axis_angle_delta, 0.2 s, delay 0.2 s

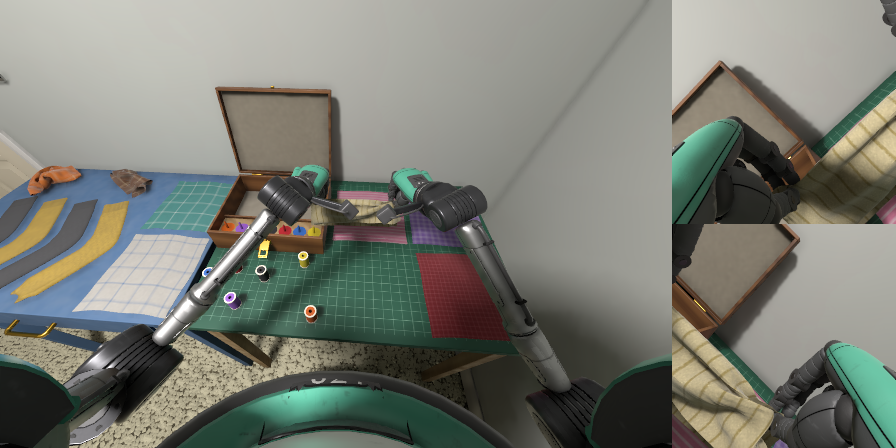R 498 -146 223, 39 2 -92, 90 19 38, 0, tips 15 38 124, 21 52 126, 4 54 124, -13 48 122, -28 50 109. L 509 38 223, 38 -2 -93, -90 23 -37, 0, tips 15 -39 123, 22 -53 125, 4 -55 125, -12 -49 121, -27 -51 109. Base. Head 0 48. Camera 91 -1 611, 65 0 -76, 0 -100 0

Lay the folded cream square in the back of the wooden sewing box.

right position: 0.1 0.1 0.0; rotation: -0.78 0.60 -0.16 0.1; gripper: 0.0; thumb: 0.0 0.5 -0.2; index: 0.0 -0.6 -0.2; middle: 0.0 0.0 -0.1; ring: 0.0 0.0 0.0; little: 0.0 0.1 0.0
left position: 0.1 0.1 0.0; rotation: -0.62 0.66 -0.43 0.1; gripper: 0.0; thumb: 0.0 -0.5 -0.2; index: -0.1 0.5 -0.2; middle: 0.0 0.1 0.0; ring: 0.0 0.0 0.0; little: 0.0 0.0 0.0
base: 4.6 5.0 1.9
